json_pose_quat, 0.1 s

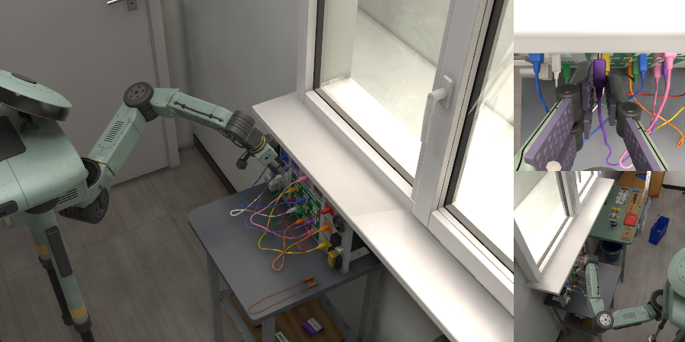R 786 -147 987, 51 -4 -86, -8 -100 0, 11. Base. Camera -63 -1390 2361, 39 63 -68, 84 -54 -1
{"arm": {"position": [0.786, -0.147, 0.987], "rotation": [0.009, 0.963, -0.041, 0.265], "gripper": 0.011}, "base": [0.000, 0.000, 0.000]}

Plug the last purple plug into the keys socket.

{"arm": {"position": [0.792, -0.148, 0.986], "rotation": [0.010, 0.963, -0.040, 0.268], "gripper": 0.000}}
